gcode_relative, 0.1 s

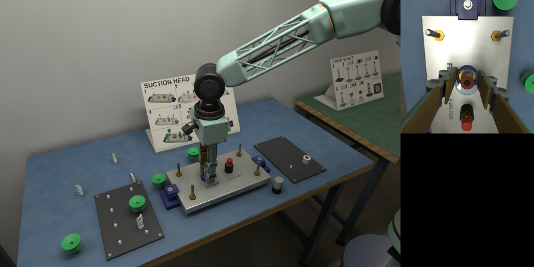R 817 -483 77, 0 0 -100, -17 -99 0, 45. Base. Camera 1161 93 707, -39 -72 -57, -88 47 1

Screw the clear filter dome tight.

G91 G1 X-0.1 Y0.6 Z0.0 A0.0 B0.0 C-0.8 S58.7
